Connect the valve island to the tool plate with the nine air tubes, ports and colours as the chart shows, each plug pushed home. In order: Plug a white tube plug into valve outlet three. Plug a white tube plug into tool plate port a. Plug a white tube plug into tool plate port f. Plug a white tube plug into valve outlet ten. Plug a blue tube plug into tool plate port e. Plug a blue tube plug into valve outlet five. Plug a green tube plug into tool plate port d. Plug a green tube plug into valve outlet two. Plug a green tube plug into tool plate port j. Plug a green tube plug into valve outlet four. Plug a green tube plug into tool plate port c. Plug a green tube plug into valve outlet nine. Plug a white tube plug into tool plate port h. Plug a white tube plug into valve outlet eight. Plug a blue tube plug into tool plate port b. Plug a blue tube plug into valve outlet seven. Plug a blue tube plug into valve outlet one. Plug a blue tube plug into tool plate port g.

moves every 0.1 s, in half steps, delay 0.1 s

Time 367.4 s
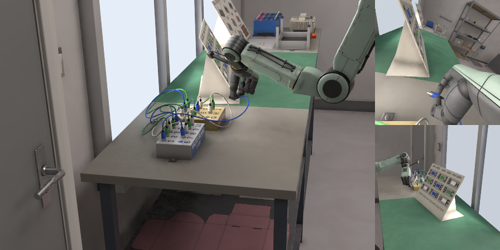C519 R539644729484598511555500583000t522541628i525567631m508554576r486552568e609613658

R484474485490444478500t503516492i503485491
R483474483492444477500t503517491i503485490
R483474483496444478500t504518491i504483490
R483474483499444478500
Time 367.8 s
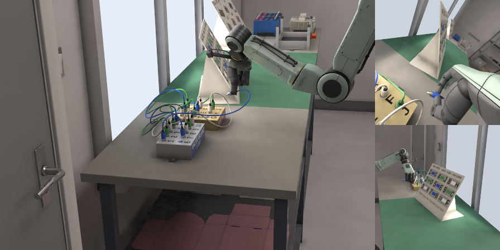C519 R536638725498600500514500599000t522542628i527567631m508554576r486552568e609613658

R483472483501442479500
R483472483501442479500t503516492i503485491
R483474483505444478500t504517492
R483472483509444481500t504518491i504484490
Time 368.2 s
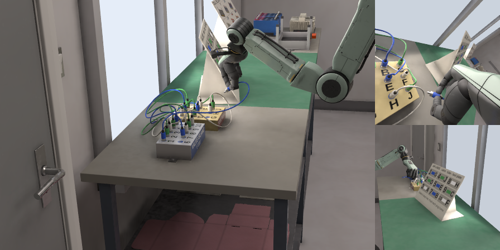C519 R533632721515599505470500595000t522542628i525567631m508554576r486552568e608612658

R483474483511444482500i502483489
R483474482511442482500
R483472482514442482500
R483472482516444486500
